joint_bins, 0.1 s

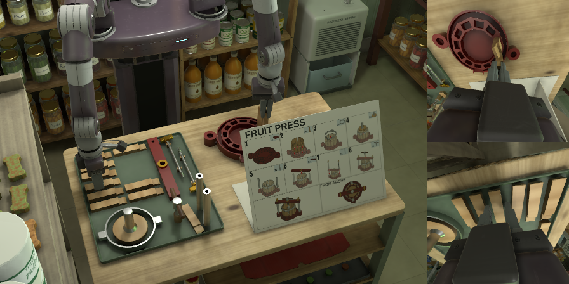R joints 14 50 30 78 1 22 74, 464 -291 915, 0 1 -100, -100 -2 0, 31. L joints 10 41 10 108 0 21 153, 433 255 1009, -1 0 -100, 30 95 0, 7. Torso joints 859. Base. Camera 1648 -334 2173, -68 23 -69, 32 95 1

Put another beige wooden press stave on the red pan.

128 130 128 126 128 127 128 84 128 131 129 126 128 126 128 0 128 128 128 128
